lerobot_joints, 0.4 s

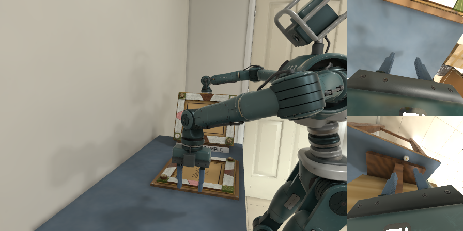R joints 103 64 -117 67 -69 85 55, 473 -483 175, -11 16 -98, -83 -56 0, 44. L joints 85 66 -105 105 -98 71 -50, 421 338 87, 1 1 -100, -100 0 -1, 54. Torso joints 435. Base. Camera 305 1023 430, 25 -95 -18, -97 -26 4
{"right_j1.pos": 102.9, "right_j2.pos": 63.8, "right_j3.pos": -116.6, "right_j4.pos": 66.7, "right_j5.pos": -69.4, "right_j6.pos": 85.1, "right_j7.pos": 55.1, "right_grip.pos": 40, "left_j1.pos": 85.3, "left_j2.pos": 66.3, "left_j3.pos": -105.5, "left_j4.pos": 105.3, "left_j5.pos": -97.8, "left_j6.pos": 71.4, "left_j7.pos": -49.6, "left_grip.pos": 49, "t1.pos": 434.7, "forward.pos": 0.0, "left.pos": 0.0, "turn_left.pos": 0.0}

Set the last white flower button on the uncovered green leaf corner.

{"right_j1.pos": 90.6, "right_j2.pos": 68.3, "right_j3.pos": -117.9, "right_j4.pos": 74.0, "right_j5.pos": -66.5, "right_j6.pos": 64.0, "right_j7.pos": 85.3, "right_grip.pos": 40, "left_j1.pos": 85.2, "left_j2.pos": 66.3, "left_j3.pos": -105.5, "left_j4.pos": 105.2, "left_j5.pos": -97.8, "left_j6.pos": 71.4, "left_j7.pos": -49.6, "left_grip.pos": 49, "t1.pos": 434.7, "forward.pos": -0.1, "left.pos": 0.1, "turn_left.pos": 0.0}
